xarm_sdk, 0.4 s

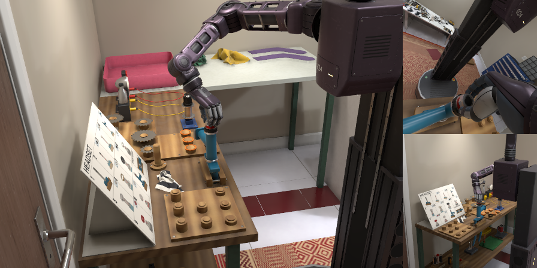R 385 -222 1004, 0 0 -100, -75 66 0, 26, tips 13 20 105, 18 58 106, 3 58 106, -10 51 102, -23 53 92. Base. Camera 611 913 1557, -15 -88 -46, -98 19 -4
arm.set_servo_cartesian([385.0, -221.5, 1003.7, 180.0, -0.3, -131.2])
arm.set_gripper_position(269)
arm.move_thumb(12.7, 20.1, 104.5)
arm.move_index(17.5, 58.2, 105.8)
arm.move_middle(3.3, 58.2, 105.6)
arm.move_ring(-10.4, 50.5, 102.1)
arm.move_little(-23.2, 52.8, 91.5)
base.move(0.0, 0.0, 0.0)

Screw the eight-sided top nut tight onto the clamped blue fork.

arm.set_servo_cartesian([384.6, -220.3, 1003.1, 179.9, 0.1, -143.3])
arm.set_gripper_position(114)
arm.move_thumb(16.4, 54.9, 89.5)
arm.move_index(16.5, 37.0, 98.7)
arm.move_middle(3.5, 46.1, 101.7)
arm.move_ring(-10.5, 51.3, 102.1)
arm.move_little(-23.1, 53.4, 91.5)
base.move(0.1, 0.0, 0.0)
